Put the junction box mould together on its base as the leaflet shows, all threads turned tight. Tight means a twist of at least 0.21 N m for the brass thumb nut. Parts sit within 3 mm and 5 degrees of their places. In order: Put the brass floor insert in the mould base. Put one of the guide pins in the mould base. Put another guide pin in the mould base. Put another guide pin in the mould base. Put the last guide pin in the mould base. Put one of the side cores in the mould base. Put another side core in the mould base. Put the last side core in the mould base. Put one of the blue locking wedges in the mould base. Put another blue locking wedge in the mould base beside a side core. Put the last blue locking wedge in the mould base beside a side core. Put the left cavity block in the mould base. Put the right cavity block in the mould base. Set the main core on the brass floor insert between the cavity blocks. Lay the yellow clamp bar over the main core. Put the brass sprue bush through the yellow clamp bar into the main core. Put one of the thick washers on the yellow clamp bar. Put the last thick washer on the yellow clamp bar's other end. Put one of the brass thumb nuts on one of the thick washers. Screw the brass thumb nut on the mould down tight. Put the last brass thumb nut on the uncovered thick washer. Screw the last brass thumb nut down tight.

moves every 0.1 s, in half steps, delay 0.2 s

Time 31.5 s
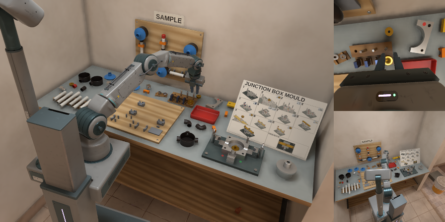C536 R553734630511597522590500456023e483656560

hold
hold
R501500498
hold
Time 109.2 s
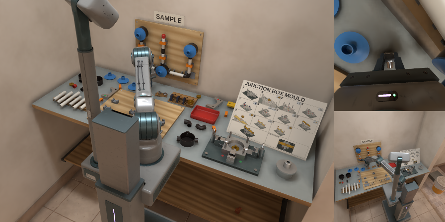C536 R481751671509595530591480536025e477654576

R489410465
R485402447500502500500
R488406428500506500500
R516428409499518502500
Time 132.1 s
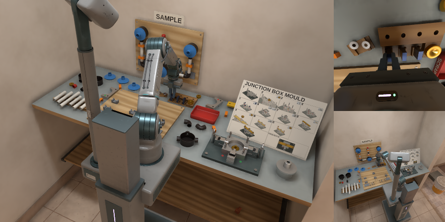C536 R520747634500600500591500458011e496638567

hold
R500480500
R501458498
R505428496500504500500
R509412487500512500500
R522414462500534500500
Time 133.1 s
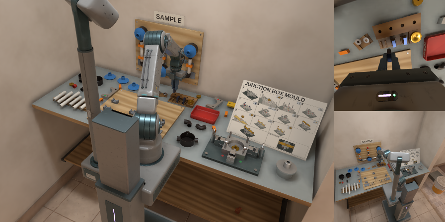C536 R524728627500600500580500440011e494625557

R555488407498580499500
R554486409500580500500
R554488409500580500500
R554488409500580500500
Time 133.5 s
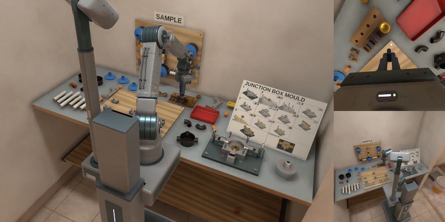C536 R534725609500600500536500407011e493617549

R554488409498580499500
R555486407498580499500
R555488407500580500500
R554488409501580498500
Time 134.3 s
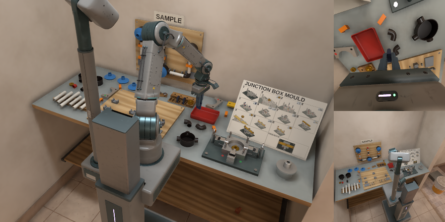C536 R557720569499600500427500432011e496608535

R551488409500578500500e513498497
R554488409500580500500
R554490409498580499500
R552502408498578499500
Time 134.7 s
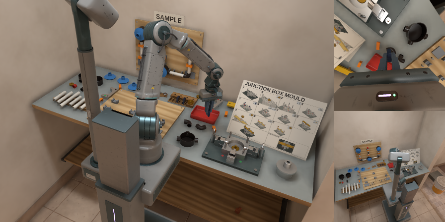C536 R565718553499600500403499474011e498607534

R549518415499574497500
R538550434501556498500
R525574461500534500500
R509574482500514500500
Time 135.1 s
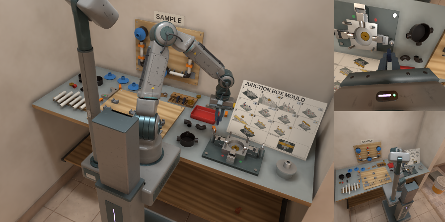C536 R577719533500600500406500534011e506611538

R503554495
R498526499
R499510502500500500500
hold
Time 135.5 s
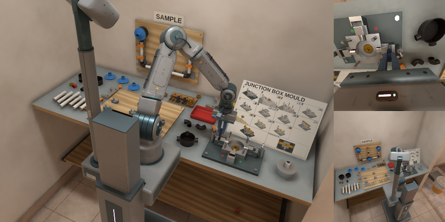C536 R579732529500600500410500543011e514616542

hold
hold
hold
hold
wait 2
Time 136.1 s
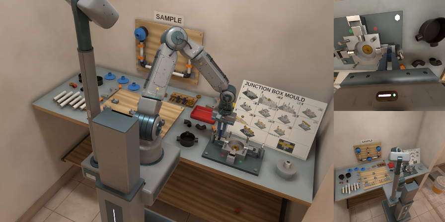C536 R579733530500600500410500543011e514616542

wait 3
R498500499
R496502498
R496504500
R497506501
R498510499
R501512498
R500512500
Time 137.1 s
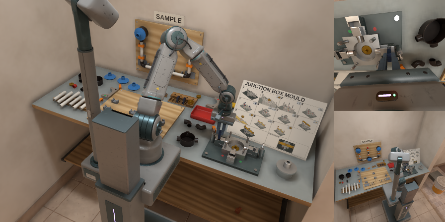C536 R578734530500600500410500543011e514617542

R500510500
R498512499
R500512500
R500512500
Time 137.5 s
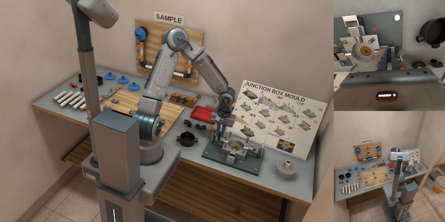C536 R578736529500600500410500543011e516618543

R500512500
R500512500
R500512500
R500512500
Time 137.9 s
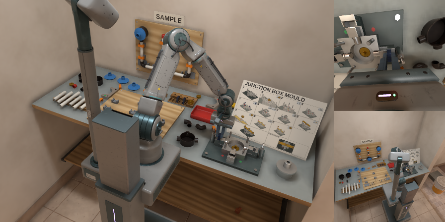C536 R578739530500600500410500543011e517619544

hold
hold
R500500500
hold
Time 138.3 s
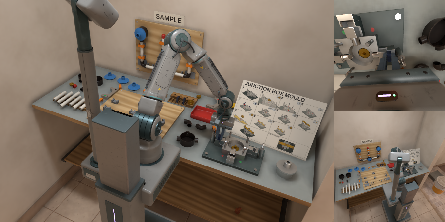C536 R578740529500600501410500543011e518619544

hold
hold
R500500500500500500510
R500500500500500500508
hold
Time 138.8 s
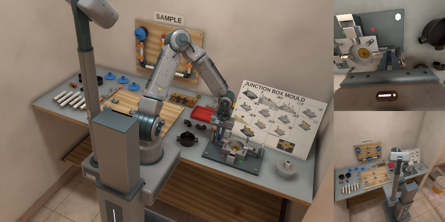C536 R578740529500600500410500543016e518620544

hold
R500498500
R500484500
R500464500
R500438500
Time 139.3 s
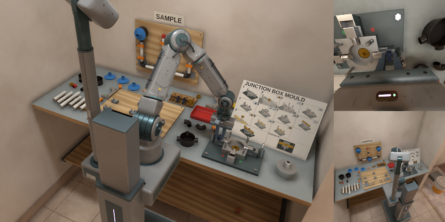C536 R578740529500600500410500543019e518620544

R499418502500498500500
R494408515500488500500
R487414529498472499500
R477444553498450499500
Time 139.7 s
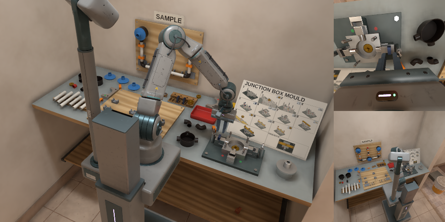C536 R578727530500600500409500542019e512614540

R470478570499434502500
R467504582499424502500
R466514584499422502500
R463518584500422500500
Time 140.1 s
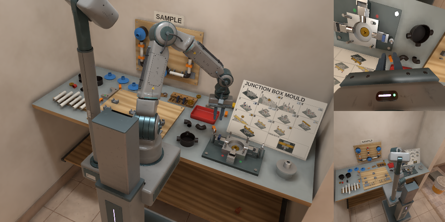C536 R573718543500600500400500500019e502608534

R464518583502422501500
R465518581502422501500
R465518581499422502500
R464518583499422502500
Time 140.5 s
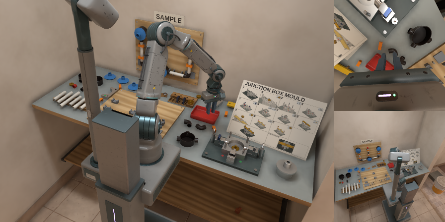C536 R566721560500600500415500448019e500609536

R464518583499422502500
R465518581502424501500
R465516581502424501500
R465518581502422501500
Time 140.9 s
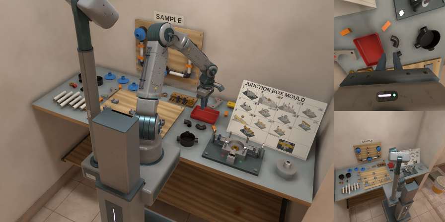C536 R559725576500600499454499411019e501612540

R465518581500422500503
R465518581500422500500e500524534
R464518583500422500500e500526534
R464518583499422502500e505528534
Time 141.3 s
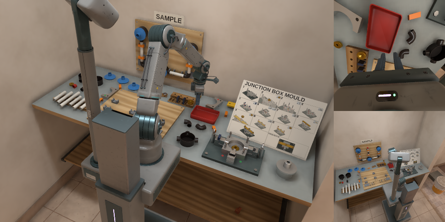C536 R552728593500600500507499400022e501616546

R465516581501424503500e509530531
R465516581502424501500
R466518579502424501500
R469516574500428500500
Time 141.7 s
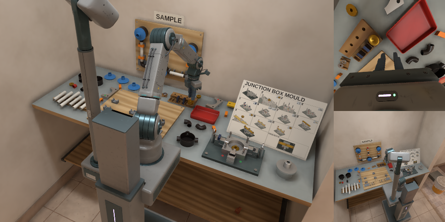C536 R545731609500600500557500418022e503622553

R473514565500438500500
R478510552500452500500
R483508536500466500500
R493504519502482501500
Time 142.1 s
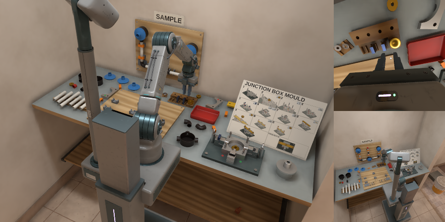C536 R540734623500600499587499450022e504628559

hold
hold
R500500500500500500500
R500500500
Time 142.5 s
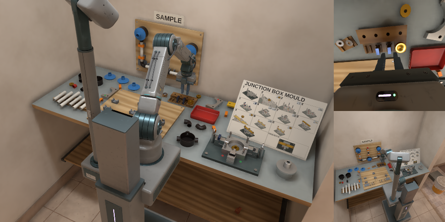C536 R539735625500600500590500457022e505630560

hold
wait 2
R502512501
R503528499500502500500
R501546498
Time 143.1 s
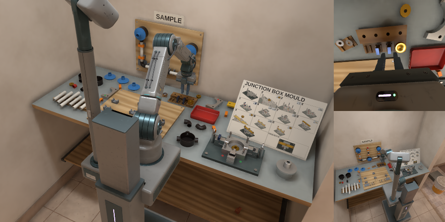C536 R539735625500600500590500457022e505630560

R501552498500504500500
R500546500
R500534500
R500518500
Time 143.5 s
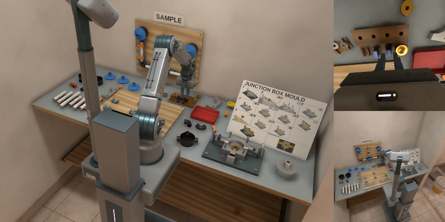C536 R539744625500600500590500456022e506634563

hold
hold
R500500500500500500478
hold
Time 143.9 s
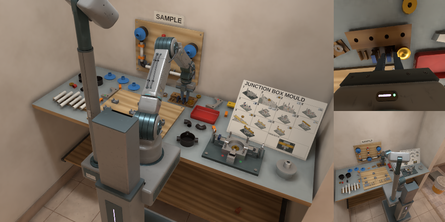C536 R539747625500600500589500455022e507635564

hold
hold
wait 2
R500482500
R501460498
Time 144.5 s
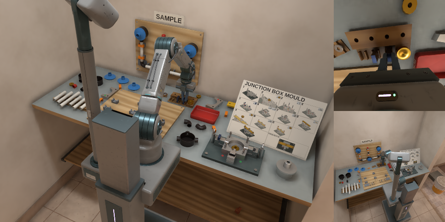C536 R539747625500600500589500455011e507636564

R505428496
R509414487
R528418463
R548438433
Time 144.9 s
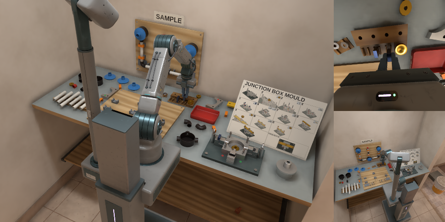C536 R540735624500600500590500456011e506629559

R568462407
R577482395
R578492392
R577494391
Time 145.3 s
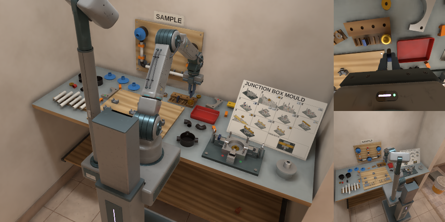C536 R551726608500600500590500455011e510619548

R578492392500498500500
R578494392
R578494392
R576494393
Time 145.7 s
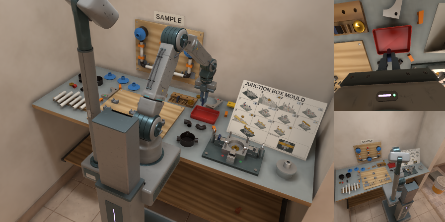C536 R565725588500600500590500456011e515615540

R576492393e526490462
R578492392
R578494392
R578492392
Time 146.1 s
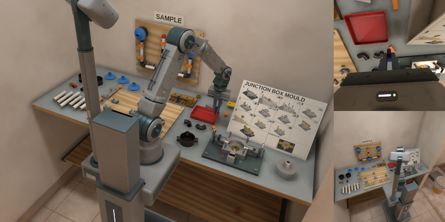C536 R582724564500600500590500456011e522612529

R577494391
R578492392
R576494393
R577494394
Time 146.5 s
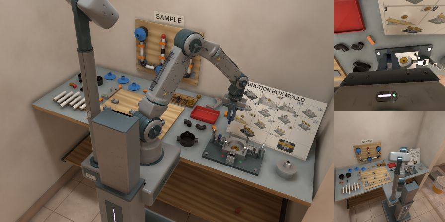C536 R597723542500600500590500456011e530612520

R577496394498498499500
R575502395
R564524411
R549548431500500500500
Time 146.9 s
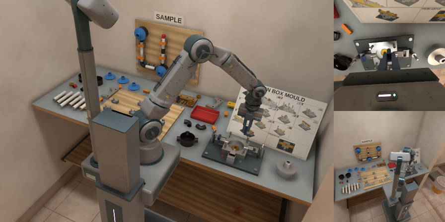C536 R612722520500600500590500457011e540615513

R527556460
R512546481
R502524496
R500508500
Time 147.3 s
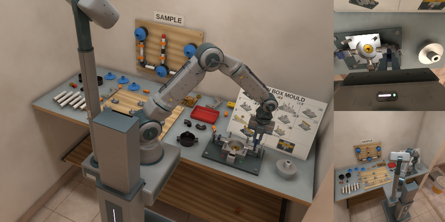C536 R619732510500600500590500457011e549621510

hold
hold
hold
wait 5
R499500502
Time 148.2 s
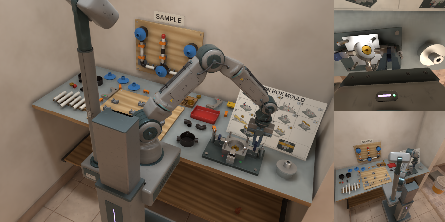C536 R619733510500600500590500457011e549621510

hold
R501502503
R500506500
R500510500
R500512500
R500512500
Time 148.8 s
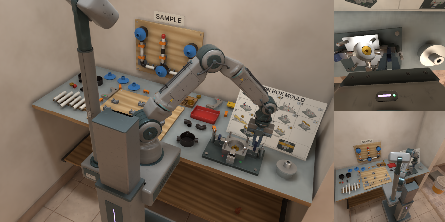C536 R619734510500600500590500457011e550622510

R500512500
R500512500
R500510500
R500510500
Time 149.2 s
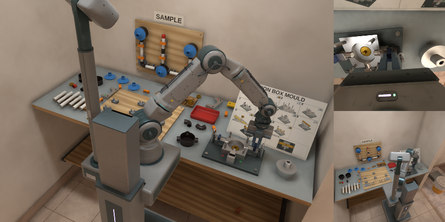C536 R619737510500600500590500457011e551623510

R500512500
R500512500
R500512500
R499510502
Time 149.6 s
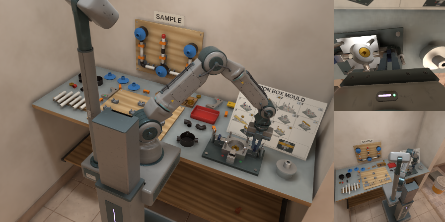C536 R619739510500600500590500457011e552624510

hold
hold
R500500500500500500500
hold
hold
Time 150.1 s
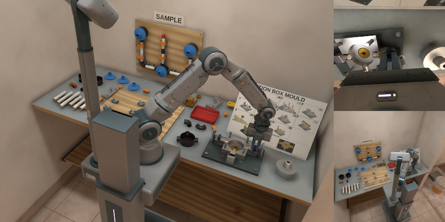C536 R619740510501600500590499457011e552625510

hold
R500500500500500500510
R500500500500500500508
hold
hold
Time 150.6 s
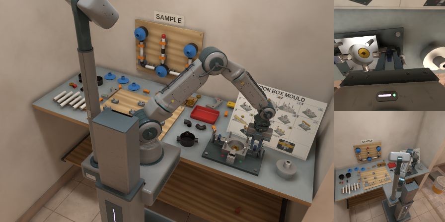C536 R619740510501600500590499457020e552624510

R500498500
R500486500
R496468503
R486446518
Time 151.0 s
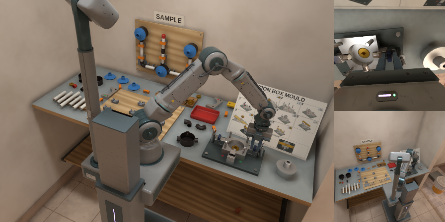C536 R619739510501600500590499457019e552624510

R473434535
R451454565
R433482587
R423504602
